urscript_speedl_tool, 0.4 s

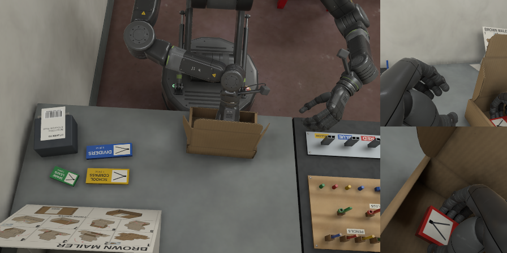R 166 1147 490, 4 100 0, -11 1 -99, 49, tips 15 14 124, 21 77 125, 3 78 125, -12 78 121, -27 74 109. L 377 1002 494, -78 60 -17, 8 36 93, 35, tips 15 -22 125, 21 -72 125, 4 -72 125, -12 -72 122, -27 -75 109. Base. Camera 1920, 3 91 41, 100 -3 0

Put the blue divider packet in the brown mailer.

speedl(in_tool([-0.022, -0.025, -0.159, -0.01, -0.02, 0.00]), a=5) # right
rq_move(77) # right
set_thumb([0.000, -0.023, 0.000]) # right
set_index([0.000, 0.027, 0.000]) # right
set_middle([0.000, 0.024, -0.001]) # right
set_ring([0.000, 0.025, 0.000]) # right
set_little([0.000, 0.040, 0.000]) # right
speedl(in_tool([-0.001, 0.000, -0.001, 0.00, 0.00, 0.00]), a=5) # left
rq_move(161) # left
set_thumb([0.000, 0.000, 0.000]) # left
set_index([0.000, 0.000, 0.000]) # left
set_middle([0.000, 0.000, 0.000]) # left
set_ring([0.000, 0.000, 0.000]) # left
set_little([0.000, 0.000, 0.000]) # left
set_base([0.000, 0.000, 0.000])
